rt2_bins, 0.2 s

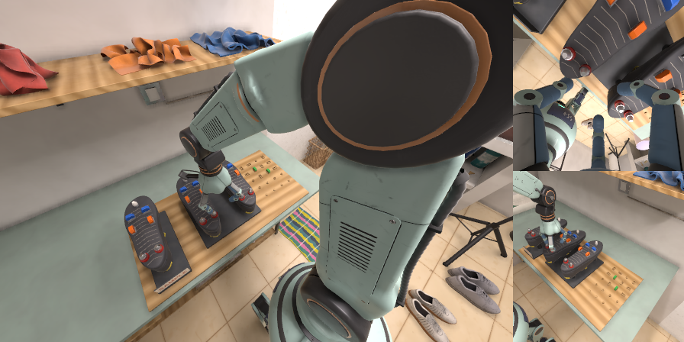R 357 72 223, 0 0 -100, 32 -95 0, 68, tips 0 -50 147, 34 19 141, -32 18 139. Base. Camera 35 163 714, 53 -40 -75, -60 -80 0

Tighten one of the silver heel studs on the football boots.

0 128 149 124 129 129 144 164 128 135 122 123 125 125 128 128 128 128 128 128
